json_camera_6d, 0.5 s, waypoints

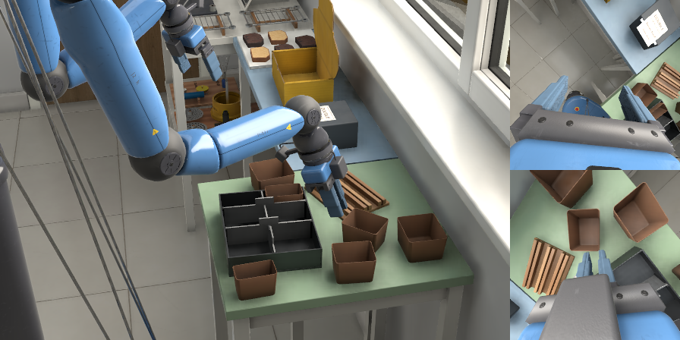R 169 77 1621, 35 82 45, -39 56 -73, 16. L -130 -238 1873, 30 67 68, 76 26 -60, 94. Base. Camera 1816, -3 -84 -54
{"right": {"position": [0.169, 0.077, 1.621], "rotation": [0.849, -0.079, -0.523, -0.395, 0.564, -0.725], "gripper": 0.016}, "left": {"position": [-0.130, -0.238, 1.873], "rotation": [0.574, -0.697, 0.431, 0.761, 0.258, -0.596], "gripper": 0.094}, "base": [0.000, 0.000, 0.000]}

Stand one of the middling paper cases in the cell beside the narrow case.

{"right": {"position": [0.206, 0.097, 1.599], "rotation": [0.768, -0.012, -0.640, -0.540, 0.523, -0.659], "gripper": 0.016}, "left": {"position": [-0.130, -0.237, 1.873], "rotation": [0.574, -0.697, 0.431, 0.761, 0.258, -0.595], "gripper": 0.094}, "base": [0.000, 0.000, 0.000]}
